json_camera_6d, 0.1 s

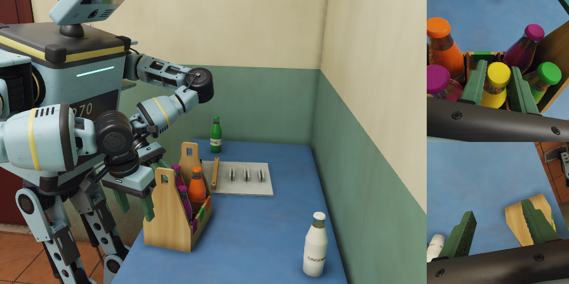R -172 155 844, 11 83 55, -88 -18 44, 60. L -139 109 1169, 72 66 -22, -51 29 -81, 29. Base. Camera 697, 1 -94 -35
{"right": {"position": [-0.172, 0.155, 0.844], "rotation": [-0.466, 0.530, -0.708, -0.878, -0.181, 0.443], "gripper": 0.060}, "left": {"position": [-0.139, 0.109, 1.169], "rotation": [0.471, -0.691, -0.549, -0.513, 0.292, -0.807], "gripper": 0.029}, "base": [0.000, 0.000, 0.000]}

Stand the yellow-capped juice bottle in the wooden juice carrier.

{"right": {"position": [-0.172, 0.155, 0.844], "rotation": [-0.466, 0.530, -0.709, -0.878, -0.181, 0.443], "gripper": 0.060}, "left": {"position": [-0.139, 0.110, 1.170], "rotation": [0.470, -0.686, -0.555, -0.513, 0.300, -0.805], "gripper": 0.060}, "base": [0.000, 0.000, 0.000]}
